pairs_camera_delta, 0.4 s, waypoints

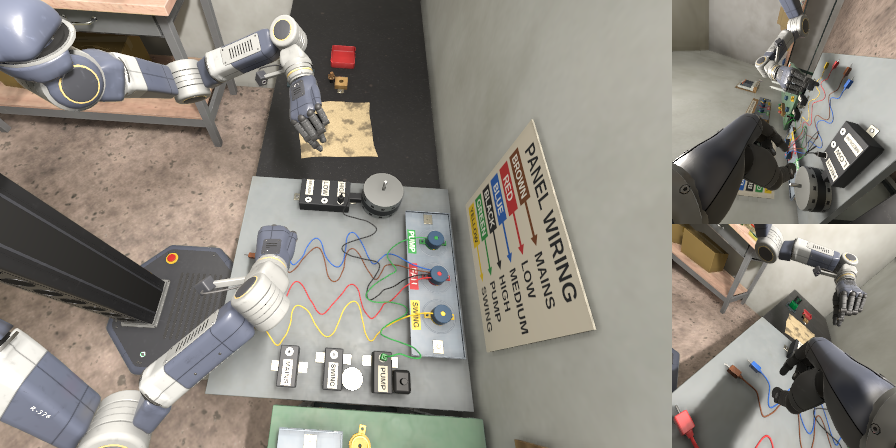R -137 59 715, -2 24 97, -2 -97 24, 10, tips 14 29 124, 15 65 125, 7 43 74, -10 41 65, -21 39 59. L -37 -193 749, 49 69 54, 18 -68 71, 10, tips 15 -29 124, 15 -65 126, 7 -44 74, -10 -41 66, -21 -39 59. Base. Camera 752, 3 -45 -89

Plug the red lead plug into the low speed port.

R: position x=-50 y=+59 z=-7 rotation rx=-3.1 ry=-14.9 rz=+21.6 grip=+1 thumb thumb_x=+0 thumb_y=+0 thumb_z=+0 index index_x=+0 index_y=+0 index_z=+0 middle middle_x=+0 middle_y=+0 middle_z=+0 ring ring_x=+0 ring_y=-1 ring_z=+1 little little_x=+0 little_y=+0 little_z=-1 | L: position x=+1 y=+0 z=+1 rotation rx=+0.4 ry=+0.1 rz=-0.3 grip=+1 thumb thumb_x=+0 thumb_y=+0 thumb_z=+0 index index_x=-1 index_y=-1 index_z=+0 middle middle_x=+0 middle_y=+0 middle_z=+0 ring ring_x=+0 ring_y=+0 ring_z=+0 little little_x=+0 little_y=-1 little_z=+0 | base forward=+0 left=+0 turn_left=+0.0
